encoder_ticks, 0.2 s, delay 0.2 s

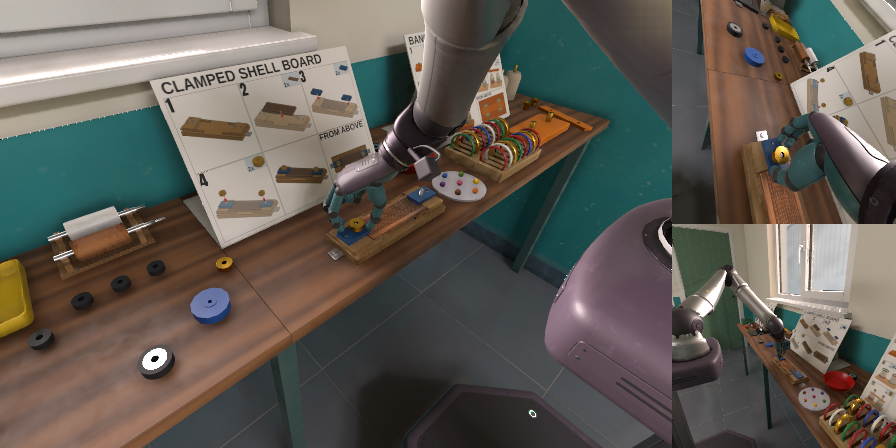R joints -52 60 -58 121 -64 -65 54, 469 118 53, 1 -2 -100, 66 75 -1, 37, tips 15 21 124, 24 73 125, 7 73 125, -10 41 66, -21 39 60. Torso joints 640. Base. Camera 125 452 446, 59 -50 -64, -63 -77 2
1451,2736,1386,3420,1318,1313,2667,37,15,21,124,24,73,125,7,73,125,-10,41,66,-21,39,60,640,0,0,2048

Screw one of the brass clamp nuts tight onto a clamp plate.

1571,2827,1379,3152,961,997,2299,37,14,20,124,24,74,125,7,73,125,-10,41,66,-21,39,60,641,0,0,2048
